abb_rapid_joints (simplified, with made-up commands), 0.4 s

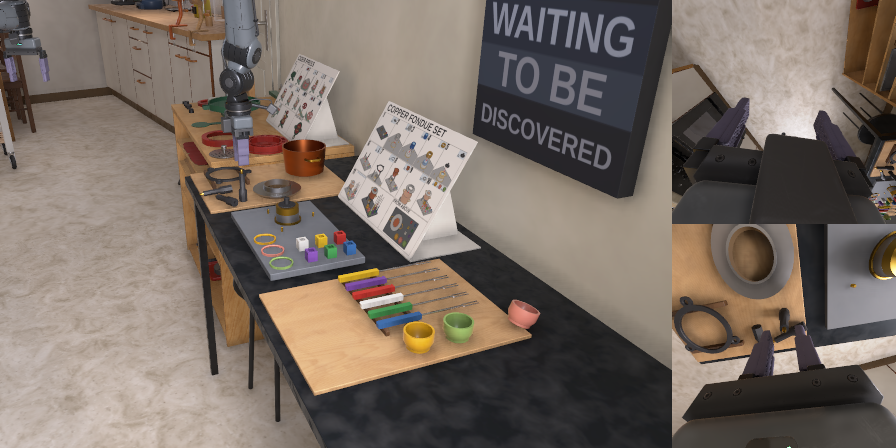R joints 23 82 -95 99 -19 -15 -44, 154 -507 130, 0 0 -100, -64 -77 0, 32. L joints -38 -7 14 134 35 -96 -20, 181 349 261, 0 0 -100, 50 -87 0, 94. Torso joints 648. Base. Camera -1086 -1457 633, 80 43 -41, 47 -88 1
T_ROB_R: MoveAbsJ [23.2,82.3,-94.9,98.8,-18.9,-15.2,-44.5], v10, fine, tool0;
T_ROB_R: g_MoveTo 31.6;
T_ROB_L: MoveAbsJ [-37.9,-6.9,14.5,133.6,34.5,-96.4,-20.0], v10, fine, tool0;
T_ROB_L: g_MoveTo 94.0;
Set_torso [648.3];
Set_base [0.0,0.0,0.0];

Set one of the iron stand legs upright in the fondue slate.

T_ROB_R: MoveAbsJ [22.0,74.9,-97.0,89.9,-15.5,-14.0,-44.7], v150, fine, tool0;
T_ROB_L: MoveAbsJ [-37.9,-6.8,14.5,133.6,34.5,-96.5,-20.0], v10, fine, tool0;
